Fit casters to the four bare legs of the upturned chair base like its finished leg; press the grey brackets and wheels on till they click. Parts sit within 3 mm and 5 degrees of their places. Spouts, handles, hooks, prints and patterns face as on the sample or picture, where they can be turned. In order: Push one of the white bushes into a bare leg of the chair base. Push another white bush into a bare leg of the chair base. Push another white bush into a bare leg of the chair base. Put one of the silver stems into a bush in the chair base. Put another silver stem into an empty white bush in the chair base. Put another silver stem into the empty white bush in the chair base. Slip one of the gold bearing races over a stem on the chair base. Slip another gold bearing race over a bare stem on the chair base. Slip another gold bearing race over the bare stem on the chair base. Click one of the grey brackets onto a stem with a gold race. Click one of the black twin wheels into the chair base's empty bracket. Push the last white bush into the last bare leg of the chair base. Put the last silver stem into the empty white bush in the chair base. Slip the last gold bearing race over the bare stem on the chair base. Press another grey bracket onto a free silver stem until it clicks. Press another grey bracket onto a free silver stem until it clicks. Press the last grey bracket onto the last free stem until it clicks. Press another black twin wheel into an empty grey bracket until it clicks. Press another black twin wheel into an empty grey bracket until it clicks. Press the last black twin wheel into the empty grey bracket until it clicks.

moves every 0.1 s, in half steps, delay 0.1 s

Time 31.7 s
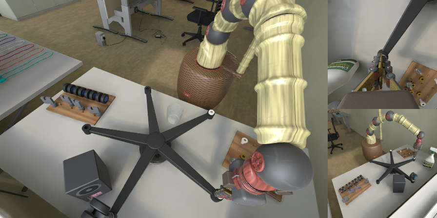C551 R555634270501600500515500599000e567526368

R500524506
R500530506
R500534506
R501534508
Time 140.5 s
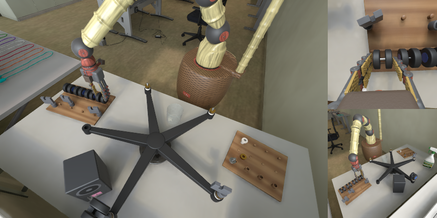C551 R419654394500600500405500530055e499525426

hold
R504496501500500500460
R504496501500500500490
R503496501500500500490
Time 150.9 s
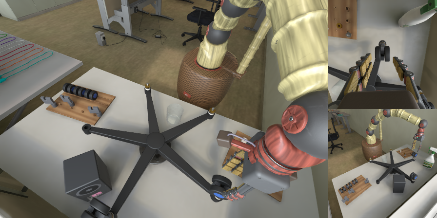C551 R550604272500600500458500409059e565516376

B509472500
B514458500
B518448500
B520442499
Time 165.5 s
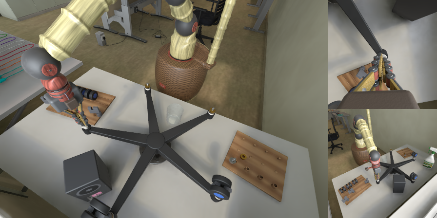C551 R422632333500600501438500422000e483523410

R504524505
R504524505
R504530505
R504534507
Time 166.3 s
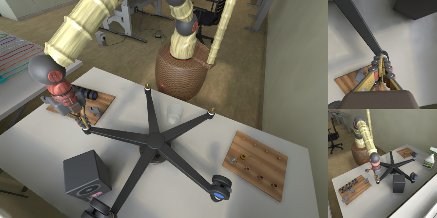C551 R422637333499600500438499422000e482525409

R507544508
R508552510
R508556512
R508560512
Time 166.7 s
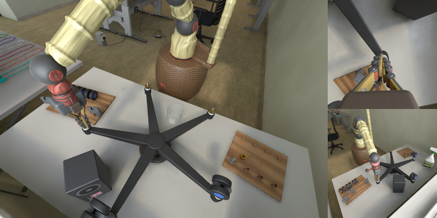C551 R422637333499600499438499422000e481526409

hold
hold
R504520507503500497515
R501484502
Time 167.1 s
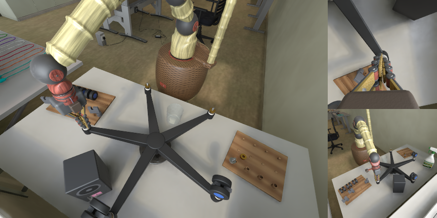C551 R422637333499600499438499422000e481526409

R506470500
R521462499
R551462502
R577466495
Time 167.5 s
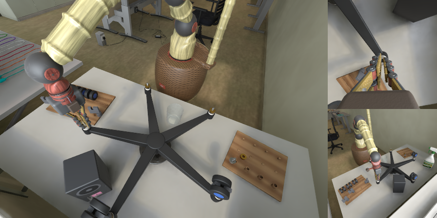C551 R426633332500600500438500422014e485521410

R603478486
R619486479500500500500
R628490478
R631490481
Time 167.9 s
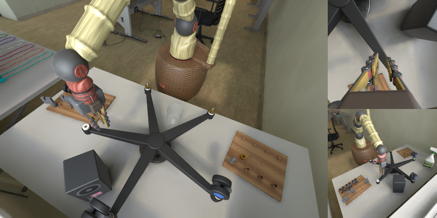C551 R449629328499600500438500422021e497514411

R631492483
R633492481
R633494481
R633498481
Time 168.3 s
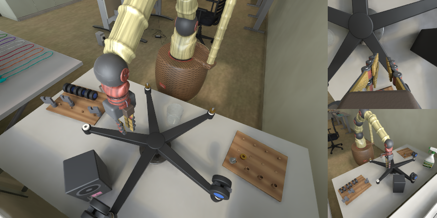C551 R476629324499600500438500422021e510509411

R633498481
R632498479
R633500481
R631500481
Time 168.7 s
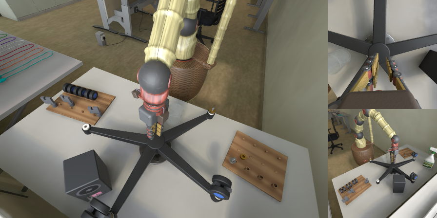C551 R504629319499600500438500422021e522507409

R631500481
R630500479
R632504479
R632510479
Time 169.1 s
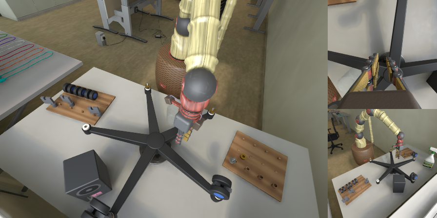C551 R534630314499600500438500422021e534508406

R631518481
R628522480
R628526480
R626528481
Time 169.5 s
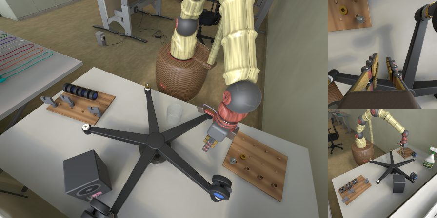C551 R557635310499600501438500422021e546514401

R623530482
R616532482
R597534486
R572532488
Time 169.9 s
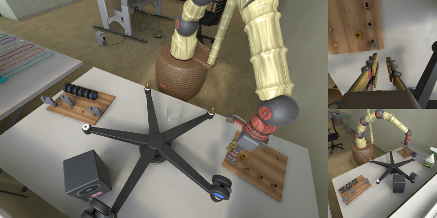C551 R581642306499600501438500422021e558522396

R540526495
R518518498
R505508503
hold
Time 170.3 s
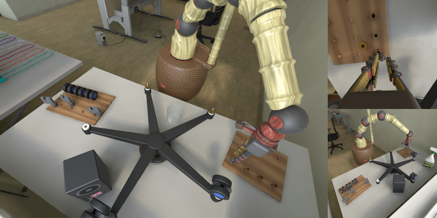C551 R587647305500600500438500422021e561526394

R501496502
hold
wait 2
R499502504
R499510504
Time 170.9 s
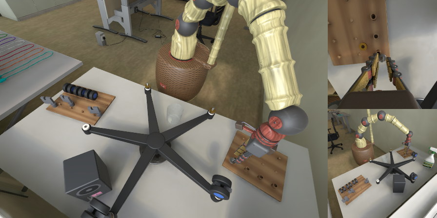C551 R587647305500600500438500422021e561526394

R500526506
R499534504
R499530504
R501516502
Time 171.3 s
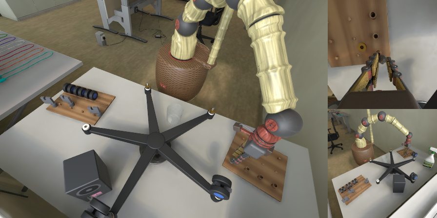C551 R587653305500600500438500422021e562529392

R501504504
hold
hold
R499496503500500500479
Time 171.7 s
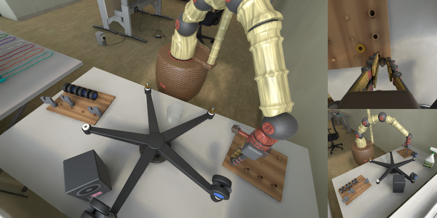C551 R587655306500600500438500422021e562529392

R499496503
hold
hold
hold
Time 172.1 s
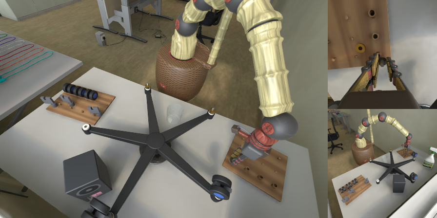C551 R587655305500600500438500422020e562529392

hold
hold
hold
hold
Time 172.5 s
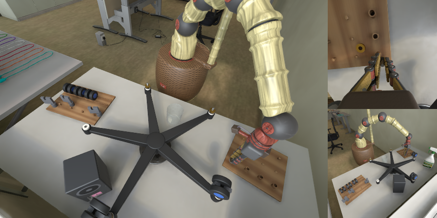C551 R587655305500600500438500422010e562529392

hold
R501468502
R499444503
R491442503498500501500
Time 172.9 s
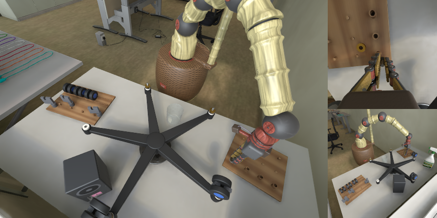C551 R587650305500600500438500422010e561527393

R476462510
R453466512
R430456511
R404446515
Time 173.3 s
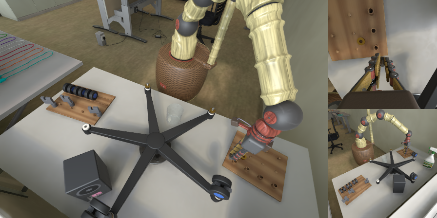C551 R578642307500600499438500422010e556520397

R389440521
R381438523
R381438523
R379444522
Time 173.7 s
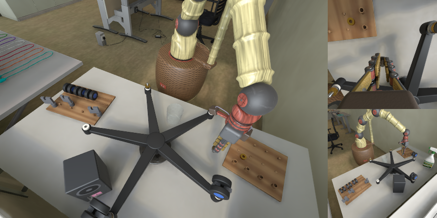C551 R555631311501600499438500422010e544511404

R377450523
R374462521
R372470522
R370480523
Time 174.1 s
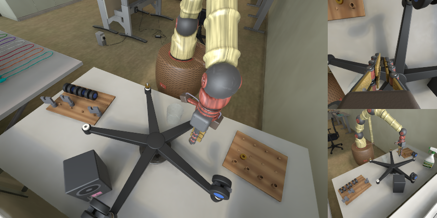C551 R526623315501600500438500422010e533506409

R369486523
R367490524
R367490524
R367490524
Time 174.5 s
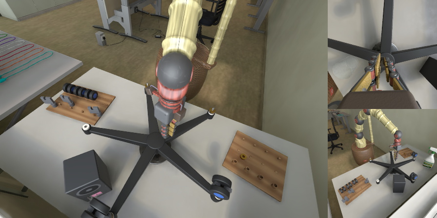C551 R502621319501600500438500422010e522505412

R367490524
R369492523
R369494523
R369496523
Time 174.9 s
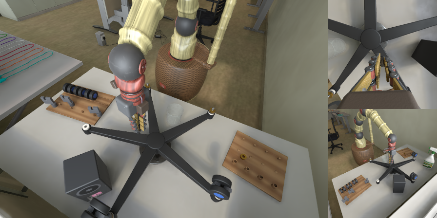C551 R475620323500600500438500422010e510507413

R367498524
R367500524
R369502523
R374506521
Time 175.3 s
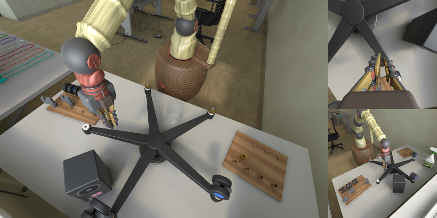C551 R448621328501600500438500422010e497512412

R382508521
R403514518
R429516514
R461516509
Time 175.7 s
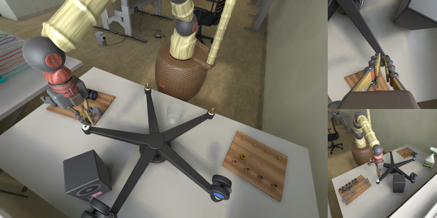C551 R426625331500600500438500422010e486519411

R483514506
hold
hold
hold
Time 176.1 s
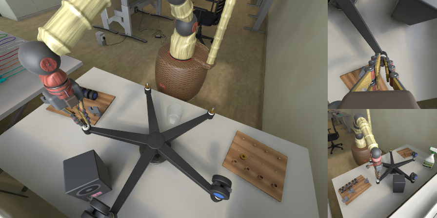C551 R425626331499600500438500422010e485520411

hold
R496500506
R492502507
R492502509
R496502506
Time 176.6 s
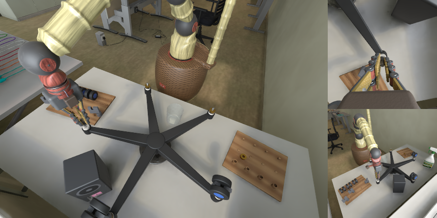C551 R424628332500600500438500422010e484521411

R499502504
R501504504
R501504504
R499508504
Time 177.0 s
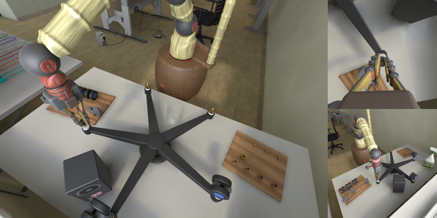C551 R424629332499600500438500422010e484521410

R501518504500500500500
R502526506
R501526504
hold
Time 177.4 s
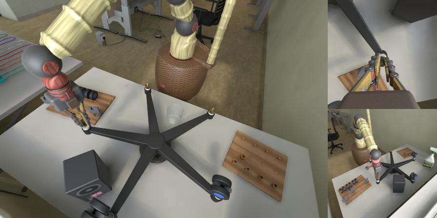C551 R424631332499600500438499422010e483522410

hold
hold
R502520506
R502526506
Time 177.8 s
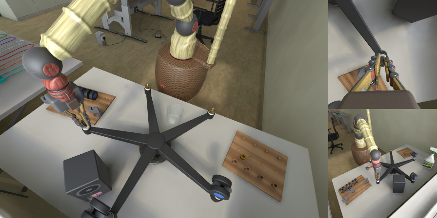C551 R423631332499600500438500422010e483523410

R504532505
R504534505
R504534507
R505532509
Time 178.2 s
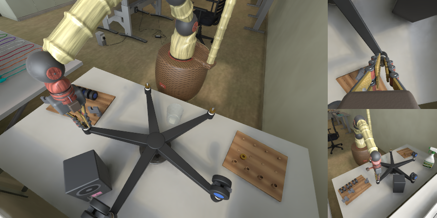C551 R424635332499600500438499422011e483524409

R505530509
R505532509
hold
hold
